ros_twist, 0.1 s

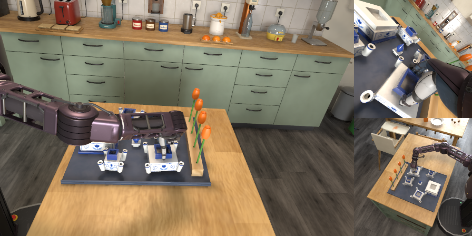R 571 -264 939, 0 0 -100, 22 98 0, 65, tips 13 0 105, 20 77 105, 5 77 105, -8 34 56, -18 33 50. Base. Camera 294 -925 1534, 37 76 -54, 92 -38 9

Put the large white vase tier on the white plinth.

twist: {linear: {x: 0.000, y: 0.000, z: 0.000}, angular: {x: 0.00, y: 0.00, z: 0.00}}
gripper: {position: 0.062}
thumb: {thumb_x: 0.000, thumb_y: -0.014, thumb_z: 0.010}
index: {index_x: 0.000, index_y: -0.016, index_z: 0.000}
middle: {middle_x: 0.000, middle_y: -0.015, middle_z: 0.000}
ring: {ring_x: 0.000, ring_y: 0.000, ring_z: 0.000}
little: {little_x: 0.000, little_y: 0.000, little_z: 0.000}
cmd_vel: {linear: {x: 0.000, y: 0.000}, angular: {z: 0.00}}
